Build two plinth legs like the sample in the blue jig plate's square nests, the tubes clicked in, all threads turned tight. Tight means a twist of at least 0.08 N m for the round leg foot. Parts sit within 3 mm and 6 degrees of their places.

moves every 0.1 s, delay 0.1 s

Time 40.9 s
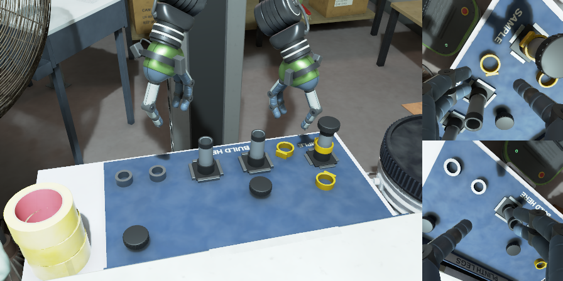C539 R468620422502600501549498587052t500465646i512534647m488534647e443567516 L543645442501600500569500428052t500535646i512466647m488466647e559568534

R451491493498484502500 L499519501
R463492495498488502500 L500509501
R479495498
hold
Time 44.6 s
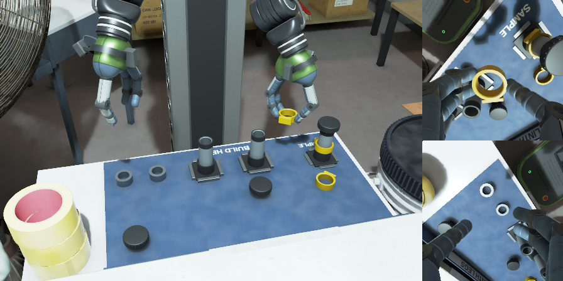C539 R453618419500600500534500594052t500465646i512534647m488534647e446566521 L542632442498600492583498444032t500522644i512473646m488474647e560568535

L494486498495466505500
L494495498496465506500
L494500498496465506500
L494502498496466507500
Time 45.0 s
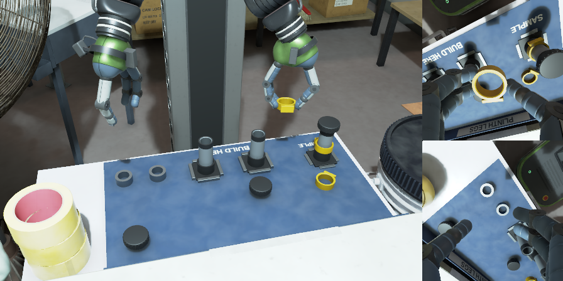C539 R453618419500600500534500594052t500465646i512534647m488534647e446566521 L540627441496599485598501481032t500522644i512473646m488474647e558568531

L494503499496466507500
L494503498496466508500
L495503498497466508500
L495503498497467509500t500467483
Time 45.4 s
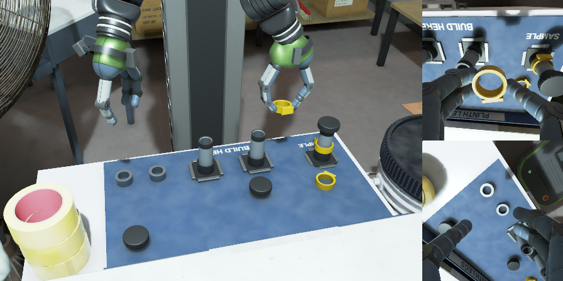C539 R453618419500600500534500594052t500465646i512534647m488534647e446566521 L537629439495598479597510521032t500522644i512473646m488474647e556568527

L494502498497467510500
L494503499497467510500
L495503499496467511500
L495502498496467511500
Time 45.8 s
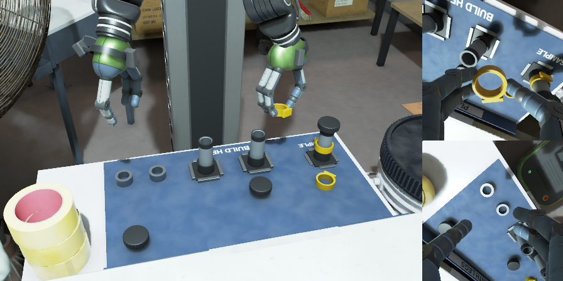C539 R453618419500600500534500594052t500465646i512534647m488534647e446566521 L535630438494596472577523560032t500523644i512473646m488474647e555568524

L495502498497467512500
L494502498497467513500
L494503498498467513500
L494503498500467512500
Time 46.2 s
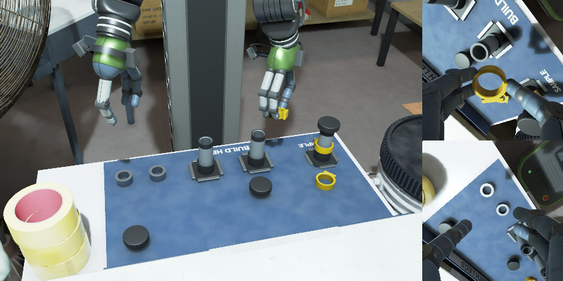C539 R453618419500600500534500594052t500465646i512534647m488534647e446566521 L533631437492594466549533580032t500523644i512473646m488474647e555568524

L494502498504468511500
L494502498505468511500
L495502498505468511500
L494502497506467510500
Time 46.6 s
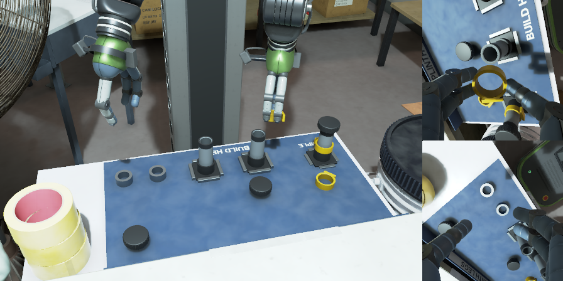C539 R453618419500600500534500594052t500465646i512534647m488534647e446566521 L531632436493594467511534593032t500523644i512473646m488474647e555568522

L494502497509467508500
L494502497511466507500
L494502497512466506500
L494502496511466506500
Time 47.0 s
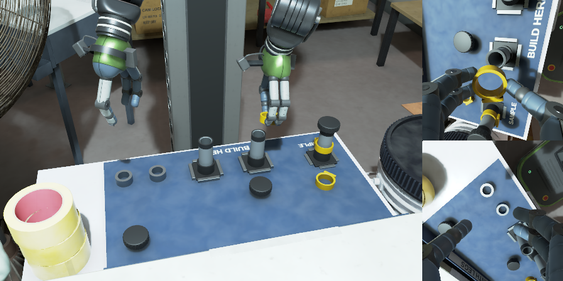C539 R453618419500600500534500594052t500465646i512534647m488534647e445566521 L529633435496597474471524593032t500523644i512473646m488474647e554568517

L494503497509466505500
L494502497507466505500t500467484i500532486m500532486
L494503498506466504500
L494502498505466504500
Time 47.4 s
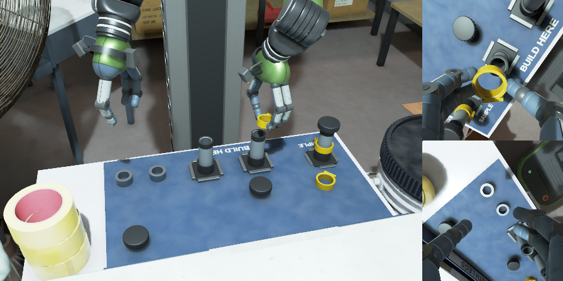C539 R453618419500600500534500594052t500465646i512534647m488534647e445566521 L527634434499599484435512575032t500523644i512474646m488474646e554567514

L494502498505466503500
L494502498505466502500
L494503497505466502500
L494503497505466501500
